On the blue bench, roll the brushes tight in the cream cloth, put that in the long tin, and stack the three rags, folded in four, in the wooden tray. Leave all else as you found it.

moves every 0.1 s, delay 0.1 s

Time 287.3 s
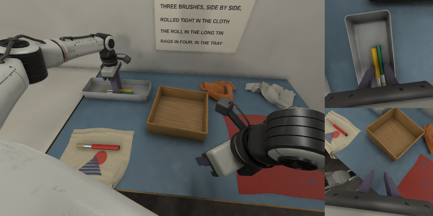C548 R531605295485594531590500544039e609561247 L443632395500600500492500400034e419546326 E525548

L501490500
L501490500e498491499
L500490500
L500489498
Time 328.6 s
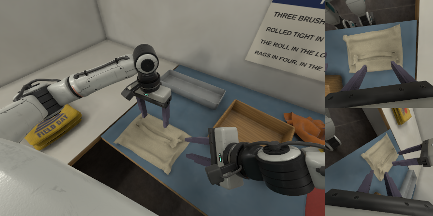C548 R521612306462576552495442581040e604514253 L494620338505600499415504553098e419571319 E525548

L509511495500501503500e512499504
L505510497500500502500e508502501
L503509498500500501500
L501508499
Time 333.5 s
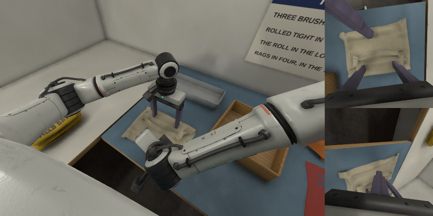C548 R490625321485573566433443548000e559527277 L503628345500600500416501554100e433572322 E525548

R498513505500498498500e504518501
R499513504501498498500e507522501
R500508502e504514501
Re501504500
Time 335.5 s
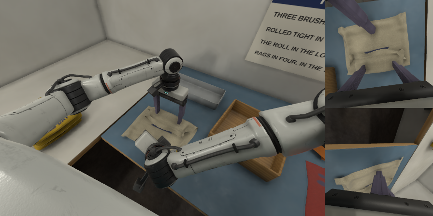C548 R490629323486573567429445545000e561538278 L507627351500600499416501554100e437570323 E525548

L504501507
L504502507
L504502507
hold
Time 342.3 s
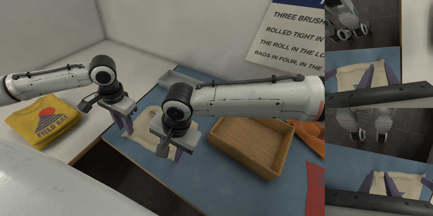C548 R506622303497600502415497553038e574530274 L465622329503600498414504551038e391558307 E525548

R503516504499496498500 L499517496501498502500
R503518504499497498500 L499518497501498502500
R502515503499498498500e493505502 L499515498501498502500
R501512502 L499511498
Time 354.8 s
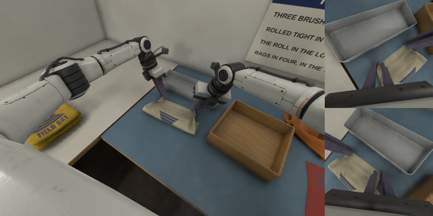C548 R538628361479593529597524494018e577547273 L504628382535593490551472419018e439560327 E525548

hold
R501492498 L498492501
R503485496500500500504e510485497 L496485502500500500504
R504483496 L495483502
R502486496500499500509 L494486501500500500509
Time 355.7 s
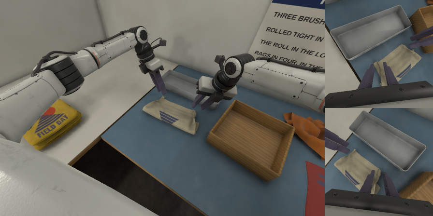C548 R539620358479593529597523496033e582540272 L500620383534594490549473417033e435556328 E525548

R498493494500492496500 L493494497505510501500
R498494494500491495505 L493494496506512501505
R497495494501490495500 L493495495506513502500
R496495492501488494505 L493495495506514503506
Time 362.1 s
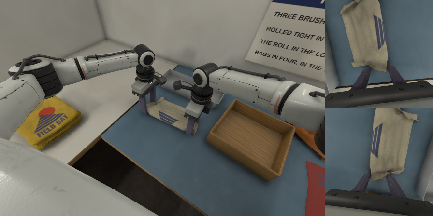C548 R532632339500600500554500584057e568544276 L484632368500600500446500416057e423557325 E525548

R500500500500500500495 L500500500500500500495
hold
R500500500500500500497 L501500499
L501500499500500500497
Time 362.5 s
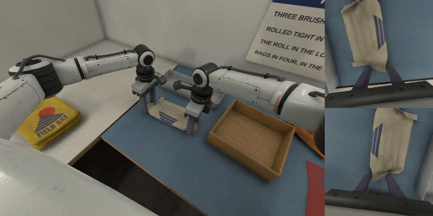C548 R532632339500600500554500584049e568544276 L484632368500600500446500416052e423557325 E525548

hold
hold
R500500500500500500495 L500500500500500500495
hold
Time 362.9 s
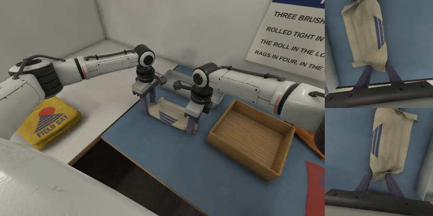C548 R532632339500600500554500584043e568544276 L485632367500600500446500416044e423557325 E525548

R499500500500500500497 L500500500500500500497
hold
R500500500500500500495 L500500500500500500495
R500500500
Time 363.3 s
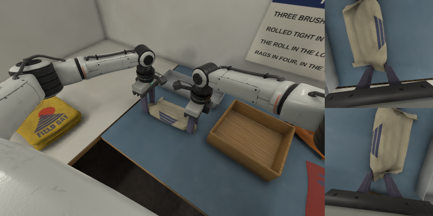C548 R532632339500600500554500584036e568544276 L485632367500600500446500416036e423557325 E525548

L500500499500500500497
hold
L500500500
R500500500500500500495 L500500500500500500495
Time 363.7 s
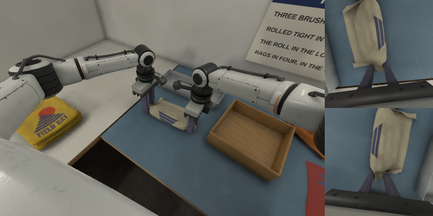C548 R532632339500600500554500584036e568544276 L485632367500600500446500416033e423557325 E525548

R499500500 L501500500
R499500500500500500497
hold
R500500501500500500495 L500500500500500500495
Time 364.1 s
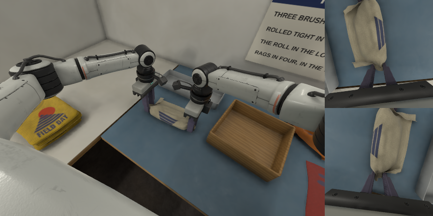C548 R531632339500600500554500584028e567544276 L485632367500600500446500416028e423557325 E525548

hold
R500500500500500500497 L500500499500500500497
hold
R500500500
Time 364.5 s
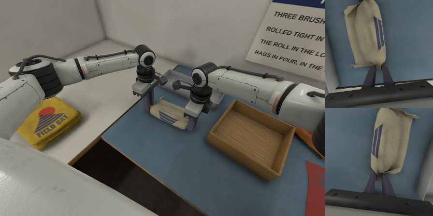C548 R531632339500600500554500584020e567544276 L485632367500600500446500416020e423557325 E525548

R500500500500500500495 L500500500500500500495
hold
R499500500500500500497 L501500500500500500497
hold
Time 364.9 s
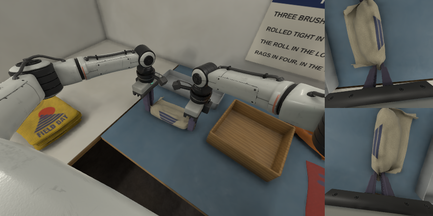C548 R531632339500600500554500584012e567544276 L485632367500600500446500416012e423557325 E525548

hold
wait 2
R499500501500500500496 L500500499500500500496
L501500499
R499501500500500500497 L500501500500500500497
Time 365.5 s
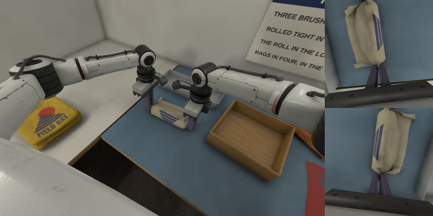C548 R531632339500600500554500584007e567544276 L485632367500600500446500416008e423557325 E525548

hold
L500501500500500500497
hold
R500501500500500500497
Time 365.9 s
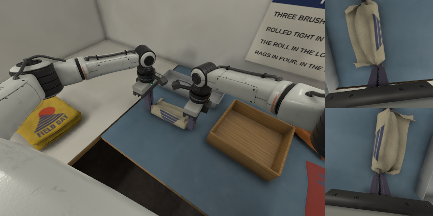C548 R531632339500600500554500584004e567544276 L485632367500600500446500416003e423557325 E525548

L500501500500500500504
hold
R500499500500500500504 L500499500499500500500
R500496500 L501495500
R499493500500500501500e502493500 L501492501
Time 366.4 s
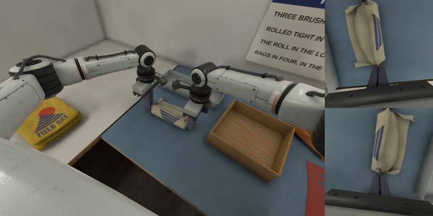C548 R531631339500600500554500584003e567544276 L485632367500600500446500416003e423557325 E525548

R499491500e503491499 L501491500500501499500
R499491500501500501500 L501491500499501498500
R499492500 L501492500
R500491500501500501500 L501492500499500499500
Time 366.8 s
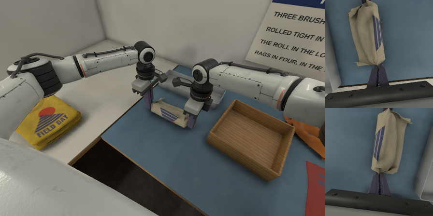C548 R530628339499600501554500584003e569540276 L485628367502600499446500416003e422556325 E525548

R499491500 L501491500
R499493500500500501500 L501493500500500499500
R499497500500500501500
hold
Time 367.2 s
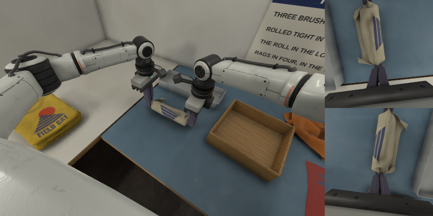C548 R530625339498600502554500584003e570539276 L486625367503600498446500416003e422555325 E525548

hold
R500492501502501501500 L501491501500500499500
R500484501503501501500 L502483502500501498500
R501481502503500501500 L502481503501501497500
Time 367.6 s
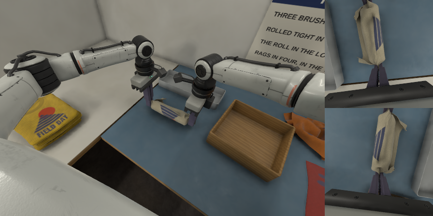C548 R530623339497600503555499584003e571538275 L486623367503600498446500416003e422554325 E525548

R502482502503500502500 L502483503501501497500
R502484503504501502500 L503484504501501497500
R503486504504501501500 L504485505501501498500
R502487504503500501500e506490497 L504487506501501498500
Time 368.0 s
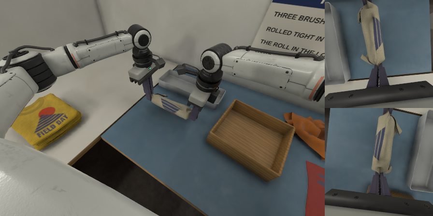C548 R531615340495600509556496583003e576533274 L487616368508600500444504417003e420552326 E525548

R503488505504500501500e506488497 L505488507502501497500
R504489507504500501500e506492497 L506489508502501497500
R505489508504500501500 L507489509502500498500
R507490510504501501500 L508490510502500498500
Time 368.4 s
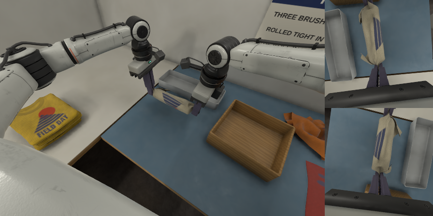C548 R532610342494599514556492583003e579529272 L489610372511599502444508418003e421550326 E525548

R507491511504500501500 L508491511502501497500
R507491512504500500500 L508491513503501497500
R508492513505500500500 L509492514503500497500
R509493514505500500500 L510493514503500497500
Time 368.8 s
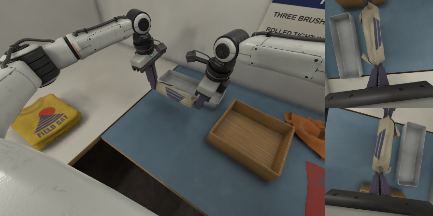C548 R535606347493598520556487582003e581528271 L493606377515599505443513419003e424549327 E525548

R509494513504500500500 L510495514
R506497508503500500500 L506497509502500499500
hold
hold
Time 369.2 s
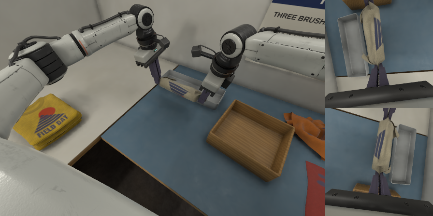C548 R539604352493596526556483581003e582528271 L496604382518598509444517419003e427548328 E525548

hold
hold
hold
hold
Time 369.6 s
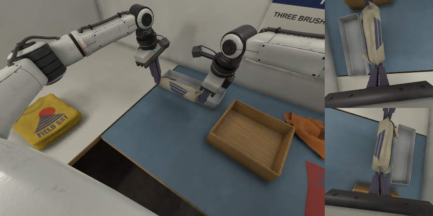C548 R539604352493596526556482581003e582528271 L496604382518598509444518419003e427548328 E525548

hold
B502500500
B512500500
B526500500
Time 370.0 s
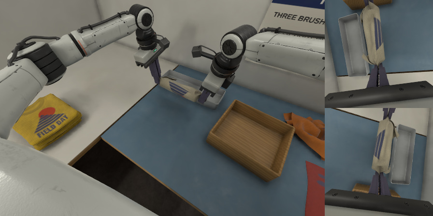C548 R539604352493596526556482581003e582528271 L496604382518598509444518419003e427548328 E525548

L501502502499501500500 B535500500
B533500500
B521500500
hold
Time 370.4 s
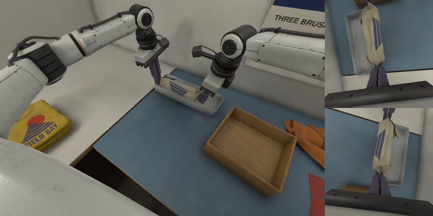C548 R539604352493596526556483581003e582528270 L496604381518598508443517419003e427548327 E525548

hold
hold
R500500501
hold
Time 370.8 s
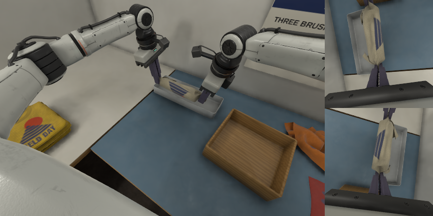C548 R539604352493596526556482581003e582528271 L496604382518598508443517420003e428548328 E525548

hold
hold
hold
hold
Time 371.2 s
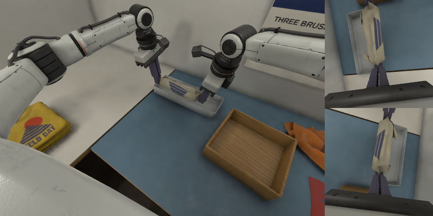C548 R539604352493596526556482581003e582528271 L496604382518598508443517419003e427548328 E525548

hold
R499505497 L498505497501500501500
R497510494 L497510494
R497511493 L497511494501500501500
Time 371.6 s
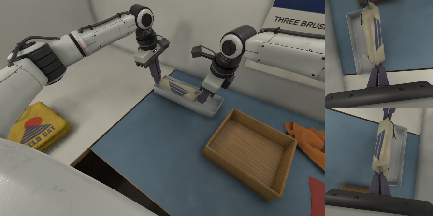C548 R539605352493596526556482581003e582528271 L496605381518598509443517420003e427549328 E525548

R498510495 L498510495
R499510497 L499510497500499501500
R500510499 L500510499
R501509501 L501509500
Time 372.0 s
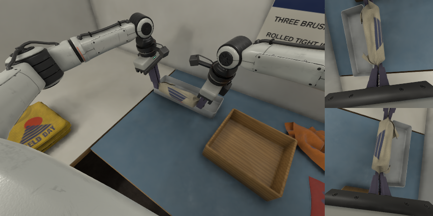C548 R538609349493596526556482581003e584530271 L495609379516598510444517419003e425551327 E525548

R502508503 L502509502501500500500
R503508505501500500500 L503509505
R504508506502500500500 L505508507
R505507507 L505506508501500499500
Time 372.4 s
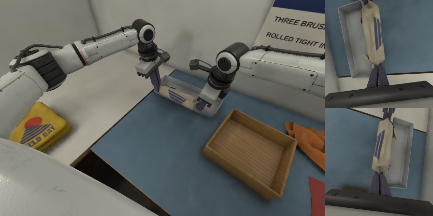C548 R539613351493596526557482581003e583533271 L496614380516598510444518419003e426553327 E525548

R506505509502499500500 L506505508502500499500
R506503510 L507503509502500499500
R508501511502500500500 L507501511502500499500
R508500513502500500500 L509500513
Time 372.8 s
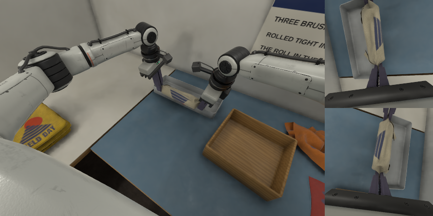C548 R541616354493596528556480581003e583536271 L499616384517598512444519419003e430554328 E525548

R509500514503500499500 L510500515502500499500
R510501514503500499500e495500502 L511500515503500498500
R510500515503500499500 L510500515503500498500
R509499514503500499500 L509500514503500498500
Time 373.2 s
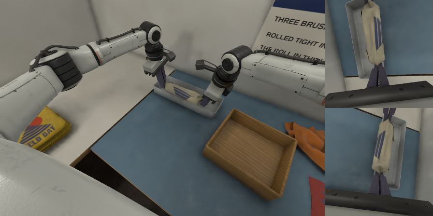C548 R545616360493595532556477580003e581537272 L503616390519597514444523420003e436553328 E525548

R508501511503500499500 L508500512
R507502510 L507502509502500499500
R506504509502500499500 L506504508502500499500
R505506508502500499500 L504506507502500499500
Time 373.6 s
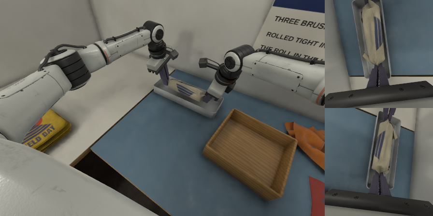C548 R549616366494594535555474579003e579538273 L507616396521596517445526421003e441553329 E525548

R504507507502500499500 L504507507502500499500
R504507506502500499500 L504508506502500499500
R504508505502500499500 L504508506502500499500
R504508505502499499500 L504507506
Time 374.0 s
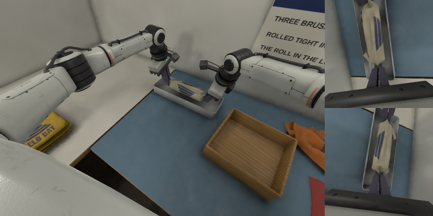C548 R551619369496593537555471578003e577541274 L508620398522595520445529422003e444554328 E525548

R504508505502499500500 L504507505501500499500
R504507505502500500500 L504507505
R503506505 L503507504501500499500
R503506505502500499500 L503506504502500499500
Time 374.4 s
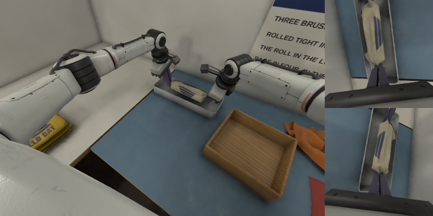C548 R553623371496592540554469578003e576544274 L510623401523595521445531422003e448556328 E525548

R503506505 L503506505
R503506504 L503506505501500499500
R503506504501500500500 L503506504
R502506504502500500500 L502506503501500499500
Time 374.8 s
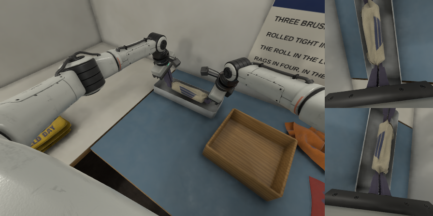C548 R554626373496591541554467577003e574547274 L512626403525594523446533423003e450557327 E525548

R502505503 L502505503
R501503502501500500500 L502503502
R500501501
hold
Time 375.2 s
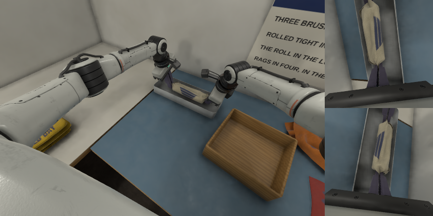C548 R555628374496590543554466577003e573549274 L513628404525594524446534423003e452557327 E525548

hold
R500500500
hold
L499500500
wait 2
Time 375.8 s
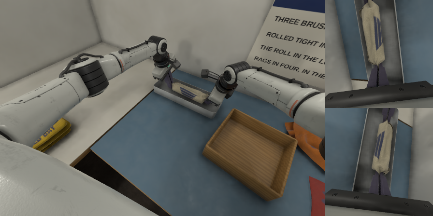C548 R555628374496590543554466577003e573549274 L512628404525594524446534423003e452557327 E525548

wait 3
L500501501
R500501501 L500502501
hold
hold
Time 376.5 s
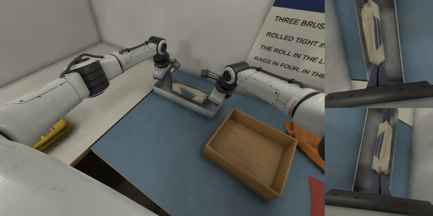C548 R555629374496590543554466577003e572549274 L512629404525594524446534423003e453558327 E525548

R501499500
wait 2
R500500500500500500510 L500500500500500500510
R500500500500500500504 L500500500500500500504
R500500500500500500506 L501500500500500500506
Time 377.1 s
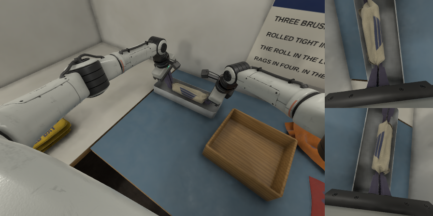C548 R555628374496590543554466577003e573549274 L512629404525594524446534423003e453558327 E525548

R500499500
L500499500
hold
R500500500500500500504 L500500500500500500507
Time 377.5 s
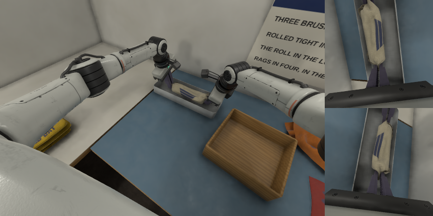C548 R555628374496590543554466577009e573549274 L513629404525594524446534423009e453558327 E525548

hold
R500500500500500500505 L500500500500500500504
L500499500
hold
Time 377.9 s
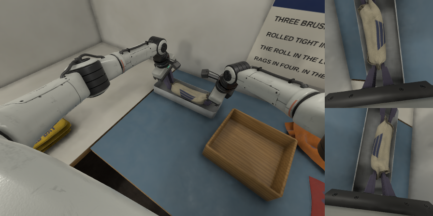C548 R555628374496590543554466577018e573549274 L513629404525594524446534423018e453558327 E525548

R500499500
hold
hold
hold
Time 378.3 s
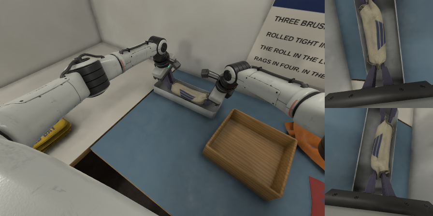C548 R555628374496590543554466577018e573549274 L513628404525594524446534423018e453557327 E525548

hold
R503500498 L497500502
R505499496 L494499504
R506498496 L494498504
R506498495500500500503 L494498503500500500503
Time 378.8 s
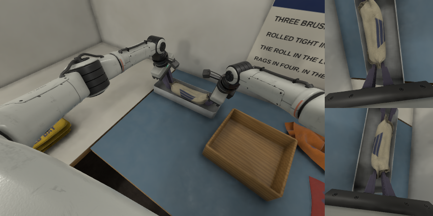C548 R557628373496590543554466577018e575548274 L511628405525594524446534423018e453557327 E525548

R504497495 L494497503
R504496496500500500505 L494496503500500500505
R503493495 L494493501
R502489494500500500504e510487498 L494489499500500500504
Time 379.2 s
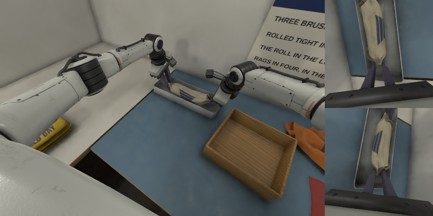C548 R559626371496590543554465577023e579547272 L508627407525594523446534423023e452557327 E525548

R500485492 L494485497
R500482491499500500503 L493482495500500500503e481493502
R498481491 L494481494e481491502
R496481492500500500503 L494481494500500500503
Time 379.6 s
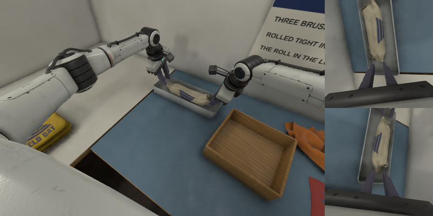C548 R559619368497590543554466577030e584541270 L505620405525594524446534423030e445555328 E525548

R495483492 L495482493
R495484492499500500503 L495484492499500500504
R493486493498500500500 L496486490499500501500
R492486494497500500504 L497486490499500501503
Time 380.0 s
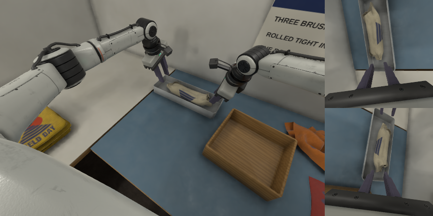C548 R556611364497591542554466577036e588534269 L503611401525594524446534423037e437551329 E525548

R490486493497500500500 L498485489498500501500
R490487494497501500500 L498486488498500501500
R494493496 L499492492
hold
